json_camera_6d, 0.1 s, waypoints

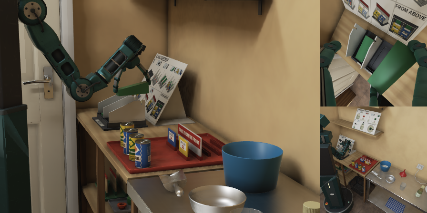R -131 -113 2278, 0 73 68, 34 64 -69, 148, tips 0 -81 152, 73 42 151, -73 42 151. Base. Camera 587, 1 -98 -22
{"arm": {"position": [-0.131, -0.113, 2.278], "rotation": [0.942, -0.230, 0.245, 0.336, 0.640, -0.691], "gripper": 0.148, "thumb": [0.000, -0.081, 0.152], "index": [0.073, 0.042, 0.151], "middle": [-0.073, 0.042, 0.151]}, "base": [0.000, 0.000, 0.000]}

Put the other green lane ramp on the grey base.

{"arm": {"position": [-0.170, -0.071, 2.317], "rotation": [0.940, -0.191, 0.284, 0.337, 0.662, -0.670], "gripper": 0.135, "thumb": [0.000, -0.081, 0.153], "index": [0.054, 0.032, 0.156], "middle": [-0.052, 0.030, 0.156]}, "base": [0.001, 0.000, 0.001]}
